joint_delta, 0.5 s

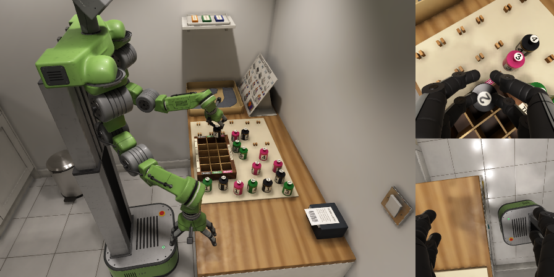R joints 55 -22 82 50 124 144 -102, 311 -525 133, 0 0 -100, -98 17 0, 126, tips 18 -74 147, 18 74 147, -18 74 147, -18 -74 147. L joints -26 -20 80 48 109 121 -62, 530 112 148, 33 38 -86, 77 -64 1, 12, tips 18 14 146, 18 -14 146, -18 -16 148, -18 16 148. Torso joints 793. Base. Camera 277 -1020 992, 13 76 -63, 99 -17 0

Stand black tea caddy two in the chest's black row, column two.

R499500506497496505497500i500500500m500500500 L360393542571409620527501t500500500i500500500m500505498r500493497 T497 B500500500
